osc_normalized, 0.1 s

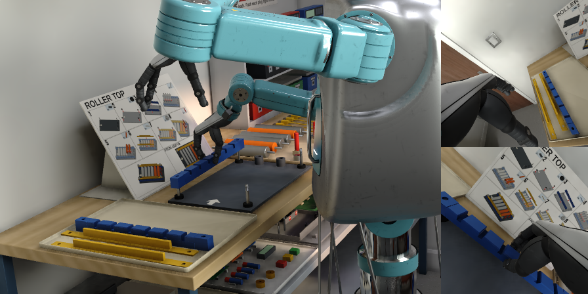R 454 -421 69, 1 2 -100, 94 -35 0, 18, tips 15 29 124, 21 62 126, 5 63 125. L 412 89 336, 0 0 -100, -100 0 0, 96, tips 15 12 123, 21 -106 124, 4 -106 125. Base. Camera 69 1482 623, 18 -95 -26, -98 -16 -8

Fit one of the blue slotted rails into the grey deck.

[0.002, 0.001, -0.003, 0.000, 0.000, 0.000, 0.93, 0.000, 0.000, 0.000, 0.000, 0.000, 0.000, 0.000, 0.000, 0.000, 0.000, 0.000, 0.000, 0.000, 0.000, 0.000, -1.00, 0.000, 0.000, 0.000, 0.000, 0.000, 0.000, 0.000, 0.000, 0.000, 0.000, 0.000, 0.000]
